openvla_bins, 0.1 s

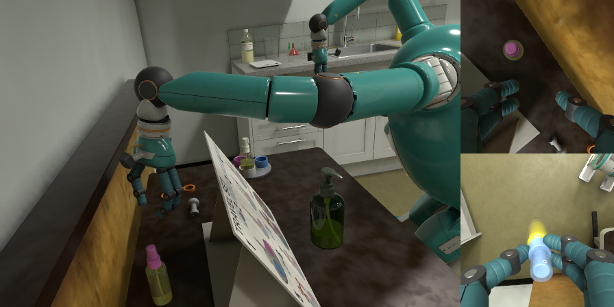R 368 -287 1377, 15 86 49, 2 49 -87, 14, tips 0 -15 144, 12 15 146, -12 16 145. L -155 102 674, -9 93 35, -85 -26 46, 42, tips 0 30 145, 12 -29 146, -12 -29 146. Base. Camera 527, -11 -91 -39

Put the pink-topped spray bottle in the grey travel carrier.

128 128 128 128 128 128 1 128 128 128 128 128 128 128 128 128 130 135 116 127 129 129 85 128 128 128 128 128 128 128 128 128 128 128 128
